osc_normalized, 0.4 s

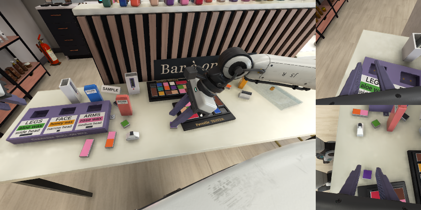R 371 -179 56, 17 44 -88, 94 -35 0, 41. L 591 353 117, 60 12 -79, 20 -98 0, 35. Base. Camera 144 -28 430, 62 -24 -74, -35 -94 0

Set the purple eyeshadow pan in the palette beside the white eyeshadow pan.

[0.001, 0.007, -0.027, -0.007, 0.001, -0.001, 0.36, 0.000, 0.000, 0.000, 0.000, 0.000, 0.000, 0.45, 0.000, 0.000, 0.000]
